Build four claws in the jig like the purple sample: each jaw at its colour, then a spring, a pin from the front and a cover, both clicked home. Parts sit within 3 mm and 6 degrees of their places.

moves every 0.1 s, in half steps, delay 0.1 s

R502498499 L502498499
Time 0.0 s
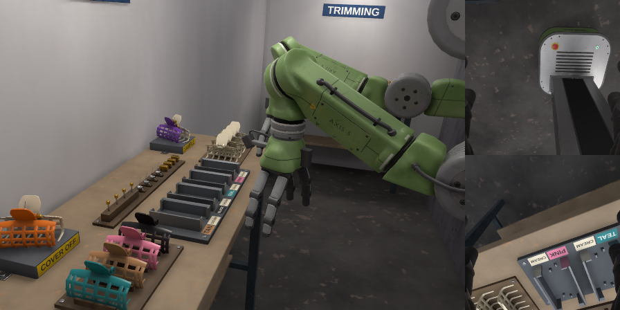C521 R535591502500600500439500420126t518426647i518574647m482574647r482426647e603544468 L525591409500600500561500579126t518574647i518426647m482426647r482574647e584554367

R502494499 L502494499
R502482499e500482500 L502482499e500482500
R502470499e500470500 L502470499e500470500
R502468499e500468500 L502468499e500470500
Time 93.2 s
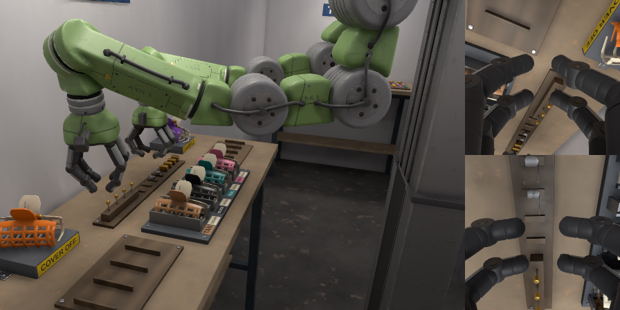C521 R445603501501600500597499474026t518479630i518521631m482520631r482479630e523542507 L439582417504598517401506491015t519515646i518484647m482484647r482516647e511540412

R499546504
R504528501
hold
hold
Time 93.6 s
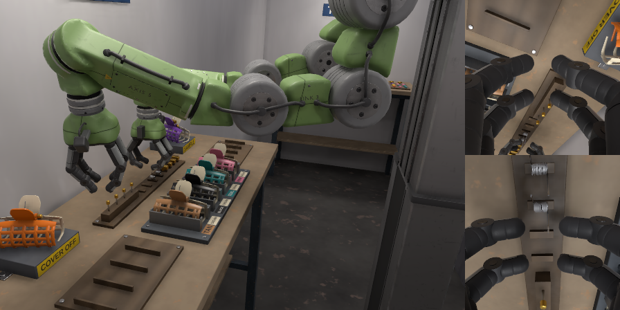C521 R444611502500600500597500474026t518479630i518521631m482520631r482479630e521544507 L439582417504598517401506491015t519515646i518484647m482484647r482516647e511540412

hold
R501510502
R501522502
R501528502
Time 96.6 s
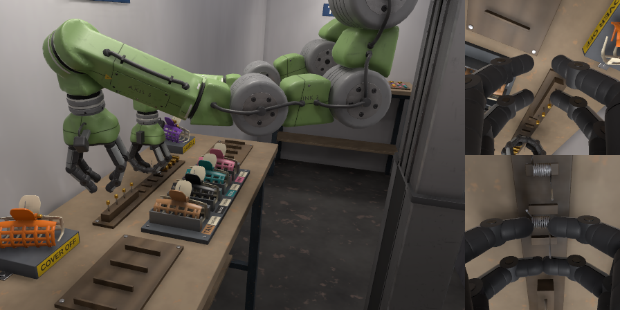C521 R443612502500600500596500473011t518486631i518512631m482506628r482494628e521545507 L439582417504598517401506491015t519515646i518484647m482484647r482516647e511540412

R542422493
R569440488
R588464483
R598484480
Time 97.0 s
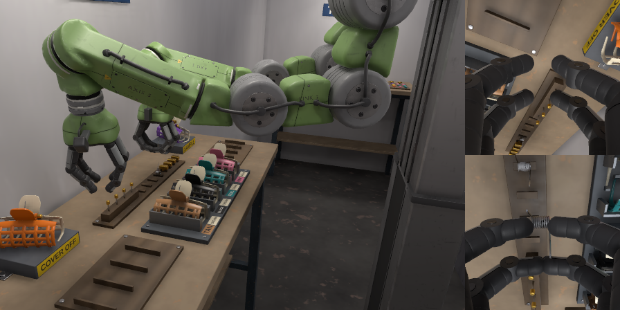C521 R451597501499600500596501473010t518486631i518512631m482506628r482494628e529545507 L439583417504598518401506491015t519515646i518484647m482484647r482516647e511540412

R603496481
R601500481
R594504481
R584508482
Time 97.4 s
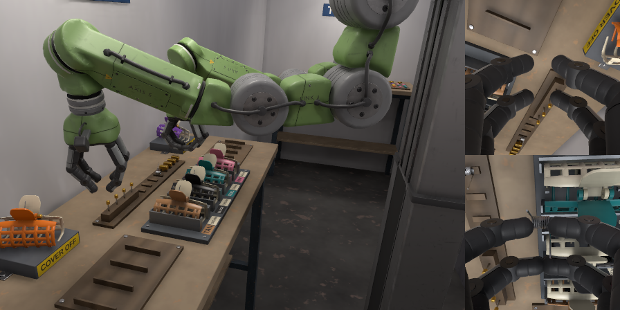C521 R472594496499600500596501473010t518486631i518512631m482506628r482494628e547550507 L439582417504598518401506491015t519515646i518484647m482484647r482516647e511540412

R559520488
R530530496
R512524499
hold
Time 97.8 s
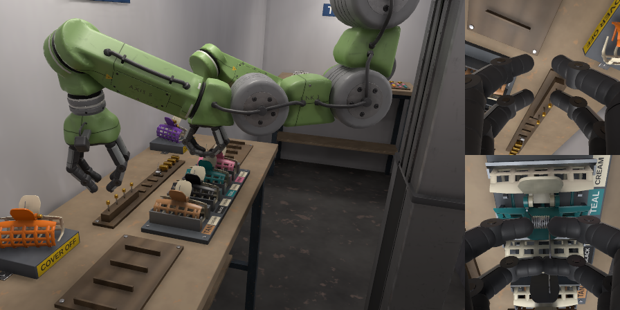C521 R484598493499600500596501473010t518486631i518512631m482506628r482494628e558554507 L439582417504598517401506491015t519515646i518484647m482484647r482516647e511540412

hold
R502498501
R502500501
R503508503
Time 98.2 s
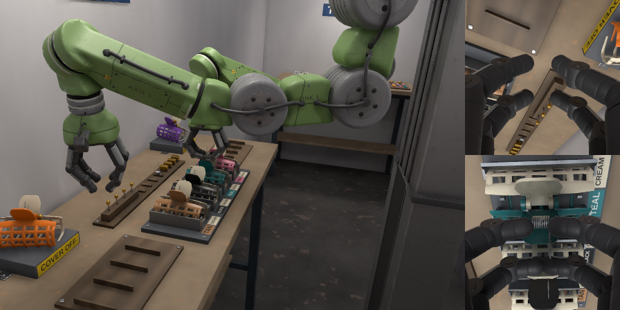C521 R484599493500600500596500473010t518486631i518512631m482506628r482494628e558555507 L439582417504598517401506491015t519515646i518484647m482484647r482516647e511540412

R501516504
R499518504
R499516504
R501514504
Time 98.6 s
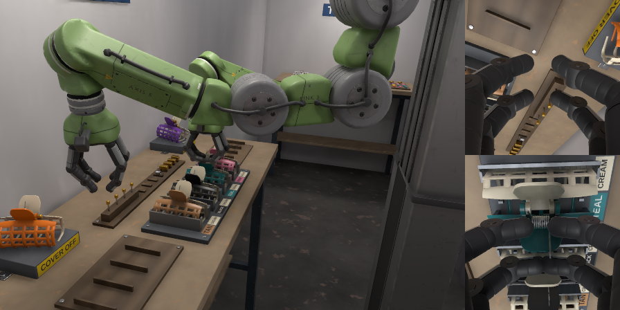C521 R484602494500600500596500473010t518486631i518512631m482506628r482494628e558556507 L439582417504598517401506491015t519515646i518484647m482484647r482516647e511540412

R505512505
R505512505
R503512505
R503506503
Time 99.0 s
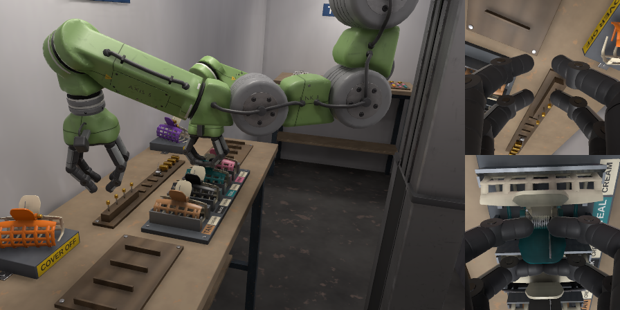C521 R484605495500600500596500473010t518486631i518512631m482506628r482494628e559557508 L439582417504598517401506491015t519515646i518484647m482484647r482516647e511540412

hold
hold
Rt500504498i500495498m500498499r500502499
Rt500499500i500499500m500499500r500501500
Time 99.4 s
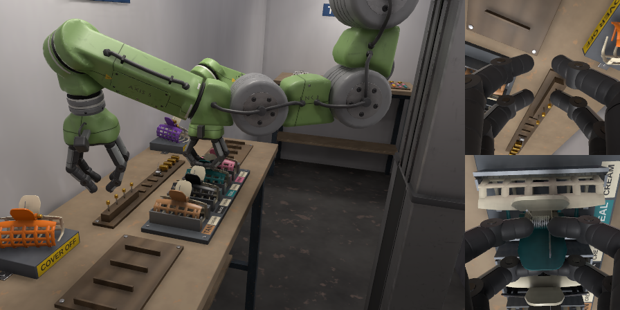C521 R484606495500600500596500473010t518486631i518512631m482506628r482494628e559558508 L439582417504598517401506491015t519515646i518484647m482484647r482516647e511540412

Ri500501500m500501500r500499500
Rt500498500i500502500m500502500r500498500
Rt500497500i500504500m500506500r500494500
Rt500492500i500509500m500512501r500488501
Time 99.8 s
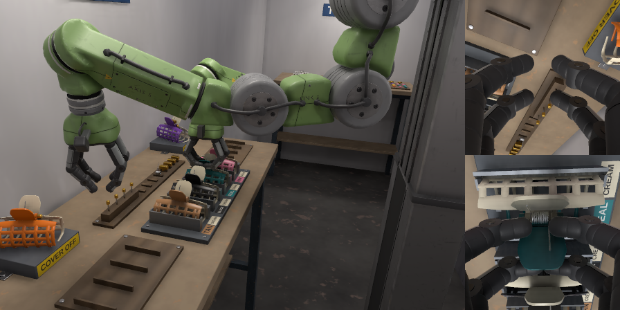C521 R484606495500600500596500473013t518484631i518513631m482508628r482492628e559558508 L439582417504598517401506491015t519515646i518484647m482484647r482516647e511540412

Rt500495500i500507500m500512502r500489502
Rr500492502
Rr500496501
hold
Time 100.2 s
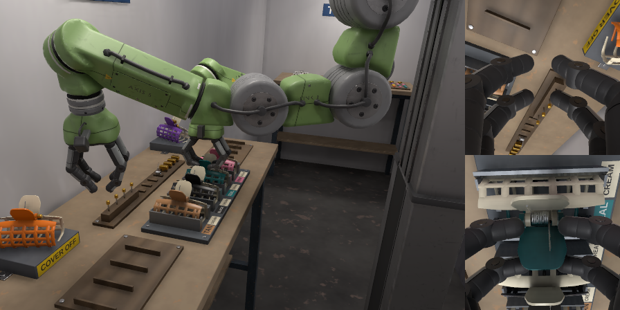C521 R484606495500600500596500473026t518479631i518521631m482520630r482481630e559558508 L439582417504598517401506491015t519515646i518484647m482484647r482516647e511540412

hold
Rr500499500
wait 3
R501486498
R500472494
R498458494
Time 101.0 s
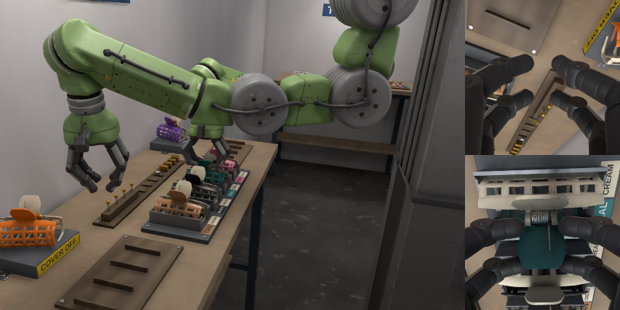C521 R484605495500600500596500473026t518479631i518521631m482520630r482479630e559557508 L439582417504598517401506491015t519515646i518484647m482484647r482516647e511540412

R496454501
R471462516
R444476530
R423490537
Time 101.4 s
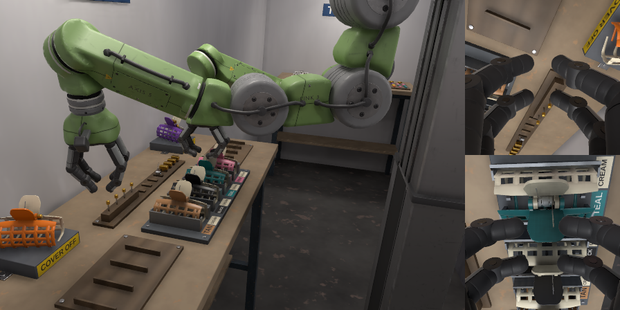C521 R481596495500600500596500473026t518479631i518521631m482520630r482479630e555553507 L439582417504598517401506491015t519515646i518484647m482484647r482516647e511540412

R412496542
R407500546
R410502543
R423514537
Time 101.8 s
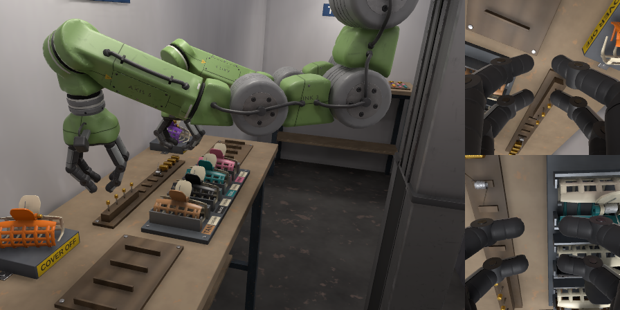C521 R463596504501600500596499473026t518479631i518521631m482520630r482479630e538548509 L439582417504598517401506491015t519515646i518484647m482484647r482516647e511540412

R436528532
R457544524
R475552515
R489552507
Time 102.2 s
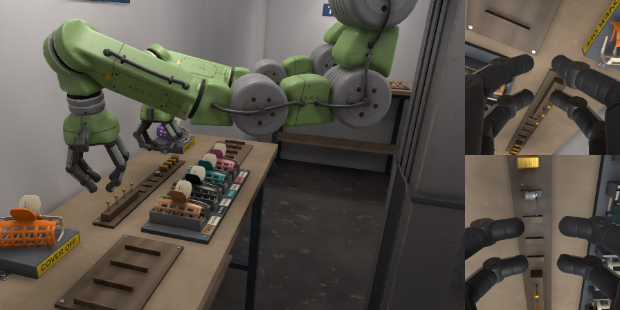C521 R448601510501600500596499473026t518479631i518521631m482520630r482479630e525545511 L439582417504598517401506491015t519515646i518484647m482484647r482516647e511540412

R497544503
R502526501
hold
hold
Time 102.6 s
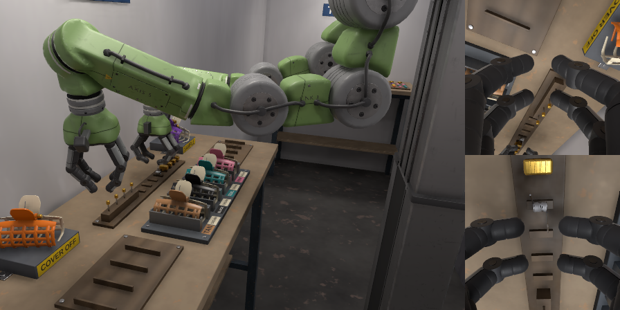C521 R446610511501600500596499473026t518479631i518521631m482520630r482479630e524547511 L439582417504598517401506491015t519515646i518484647m482484647r482516647e511540412

hold
R502510501
R501522502
R499528502499498502500
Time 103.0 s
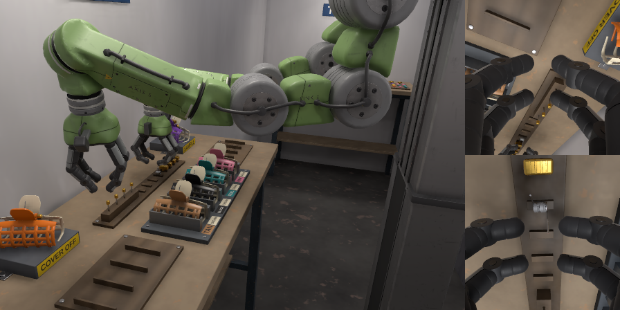C521 R447611511500600500596500473026t518479631i518521631m482520630r482479630e524547511 L439582417504598517401506491015t519515646i518484647m482484647r482516647e511540412

R499526502
R501524502
R502520501
R502516501
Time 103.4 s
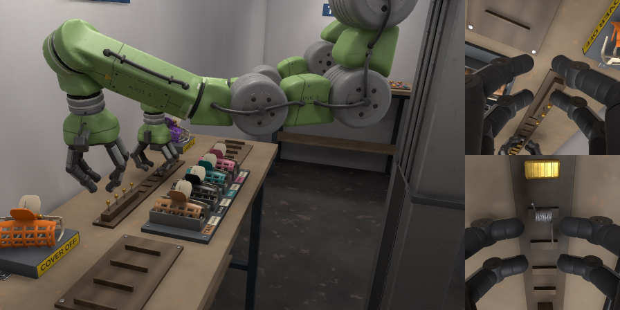C521 R446617511499600500597501474026t518479631i518521631m482520630r482479630e524549512 L439582417504598517401506491015t519515646i518484647m482484647r482516647e511540412

R502512499
R502508499
hold
hold
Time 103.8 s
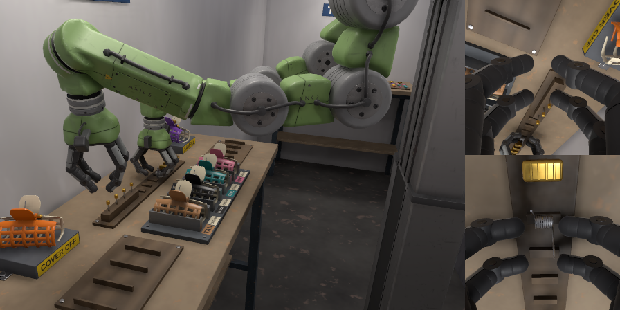C521 R446621511499600500597501474026t518479631i518521631m482520630r482479630e523549512 L439582417504598517401506491015t519515646i518484647m482484647r482516647e511540412

hold
R505496503501500498500
hold
hold
hold
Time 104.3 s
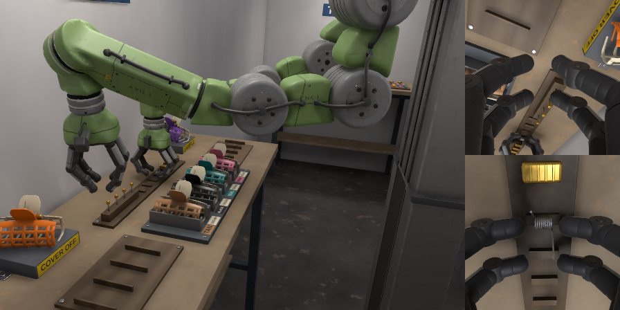C521 R446620512500600500597500474026t518479631i518521631m482520630r482479630e523549511 L439582417504598517401506491015t519515646i518484647m482484647r482516647e511540412

hold
Rt500506499i500494499m500495500r500505500
Rt500506499
Rt500505500
Rt500503500i500495500m500495500r500505500
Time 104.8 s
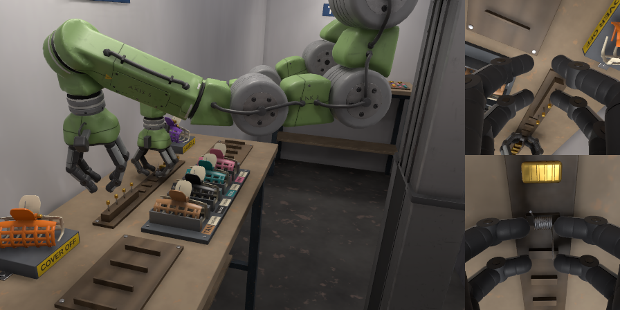C521 R446620512500600500597500474016t518484630i518516630m482517630r482483630e523549511 L439582417504598517401506491015t519515646i518484647m482484647r482516647e511540412

Ri500495500m500495500r500505500
Rt500502500i500495500m500495500r500505500
Rt500499500i500499500m500499500r500501500
Rt500501499i500497498m500498498r500502498
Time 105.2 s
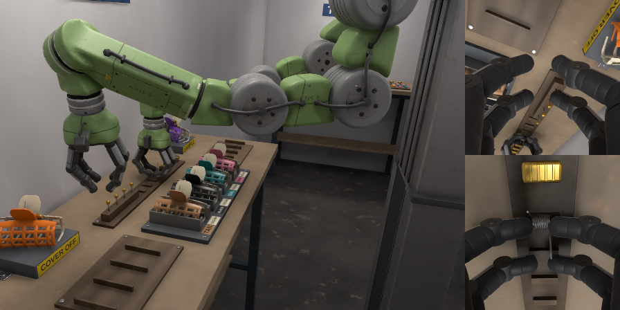C521 R446620512500600500597500474011t518485631i518513631m482511630r482488630e523549511 L439582417504598517401506491015t519515646i518484647m482484647r482516647e511540412

Rt500502498i500496497m500497497r500503497
Rm500497498r500503498
R502494501t500504499i500495498m500496499r500504499
R502482501i500494498
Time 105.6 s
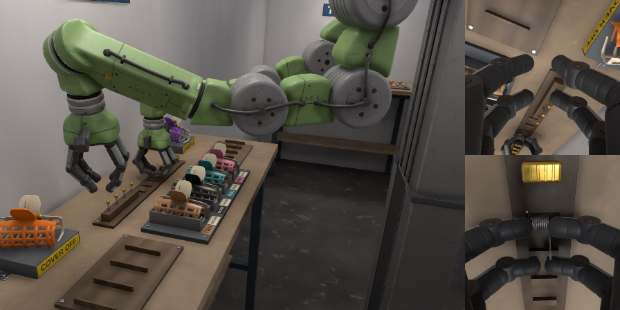C521 R446620512500600500597500474011t518485630i518512630m482509628r482491628e523549511 L439582417504598517401506491015t519515646i518484647m482484647r482516647e511540412

R502464501t500505498i500492497m500496499r500504499
R504448501t500507497i500491496m500496499r500504499
R507428502i500490495m500496498r500505498
R515412502
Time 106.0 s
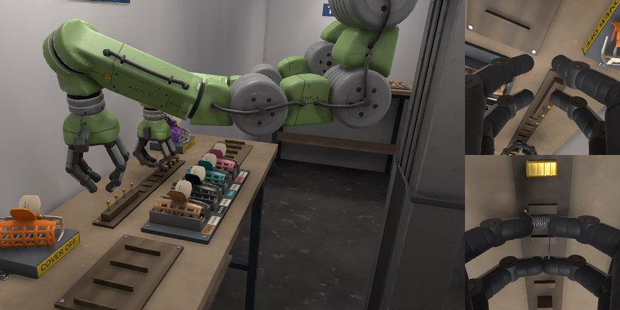C521 R446612512500600500597500474010t518486631i518512631m482506628r482493628e524548511 L439582417504598517401506491015t519515646i518484647m482484647r482516647e511540412

R535414505
R565434510
R590458513
R603480514
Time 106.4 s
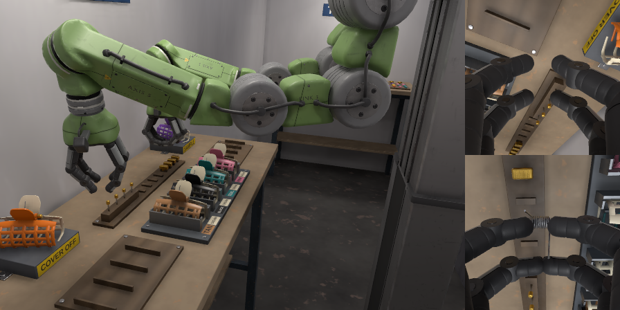C521 R455596513499600500597501474010t518486631i518512631m482506628r482494628e530546512 L439583417504598518401506491015t519515646i518484647m482484647r482516647e511540412

R606494515
R606500515
R604502516499500498500
R599504515
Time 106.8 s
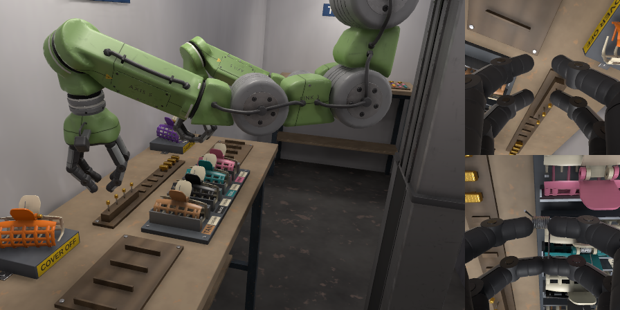C521 R477594516499600500597501474010t518486631i518512631m482506628r482494628e550551513 L439582417504598517401506491015t519515646i518484647m482484647r482516647e511540412

R577512510
R547526506
R522530504
hold
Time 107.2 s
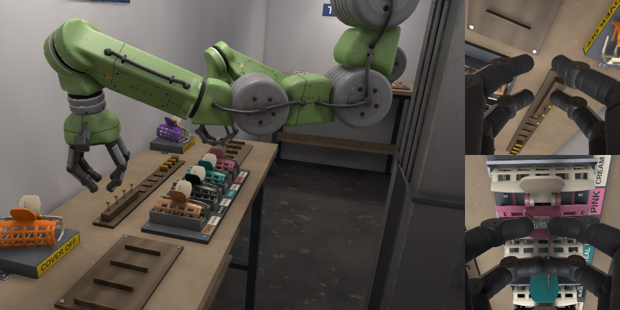C521 R491598517499600500597501474010t518486631i518512631m482506628r482494628e565555513 L439582417504598517401506491015t519515646i518484647m482484647r482516647e511540412

hold
hold
hold
R502508499
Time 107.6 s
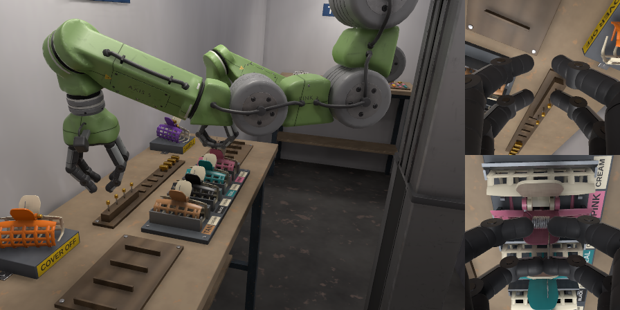C521 R491599518500600500597500474010t518486631i518512631m482506628r482494628e566555513 L439582417504598517401506491015t519515646i518484647m482484647r482516647e511540412

R502518499
R501520502
R501518504
R503516503
